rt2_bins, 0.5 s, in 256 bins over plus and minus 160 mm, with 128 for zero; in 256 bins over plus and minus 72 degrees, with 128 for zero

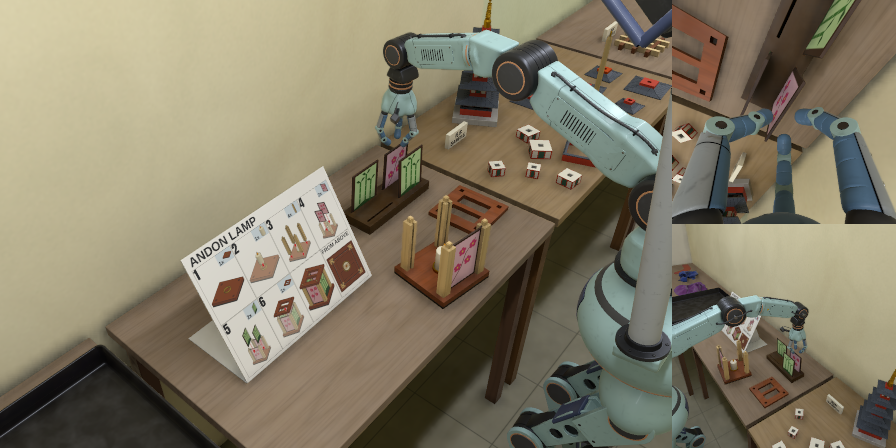R 672 -85 168, 3 0 -100, 100 1 3, 30, tips 0 -23 147, 20 12 147, -20 12 147. Base. Camera -212 1126 1104, 52 -57 -63, -75 -66 -2

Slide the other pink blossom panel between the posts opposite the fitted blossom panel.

0 129 128 103 128 128 128 237 128 134 128 123 125 128 133 125 128 128 128 128
